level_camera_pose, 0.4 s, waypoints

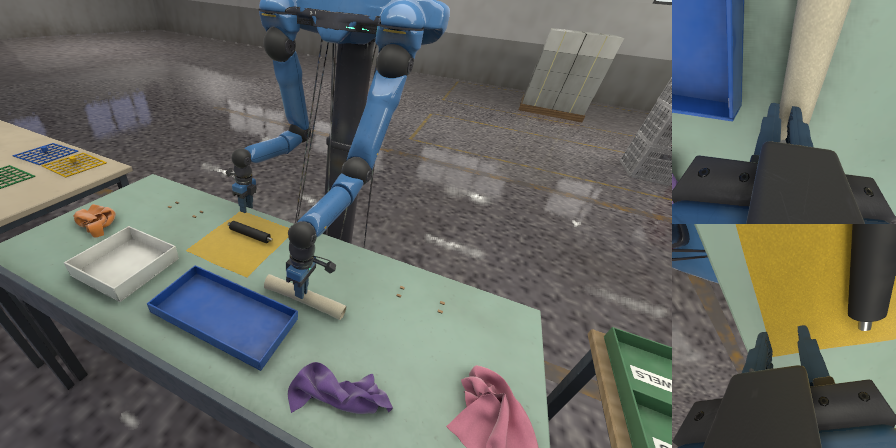R -320 773 1163, 0 100 -1, -43 0 -90, 32. L -49 770 703, 0 100 0, 43 0 90, 12. Base. Camera 824, 5 58 81, 100 -8 0
R420693541500600499457500410032 L488692426500600500543500590012 B500500500

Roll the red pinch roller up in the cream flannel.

L487690427500600500543500590016
